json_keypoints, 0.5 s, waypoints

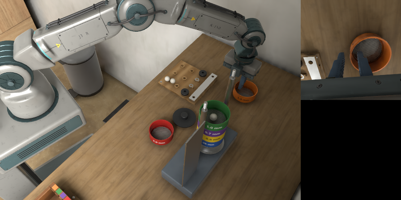R 673 -328 40, -1 0 -100, 22 -98 0, 25. Base. Camera 58 -698 822, 33 51 -79, 80 -60 -5
{"arm": {"points": [673.5, -328.1, 159.6, 667.7, -306.3, 39.6, 677.7, -350.4, 39.6]}, "base": [0.0, 0.0, 0.000]}

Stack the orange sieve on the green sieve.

{"arm": {"points": [673.7, -328.0, 147.0, 668.1, -306.2, 27.0, 678.1, -350.4, 27.1]}, "base": [-0.2, 0.0, 0.000]}
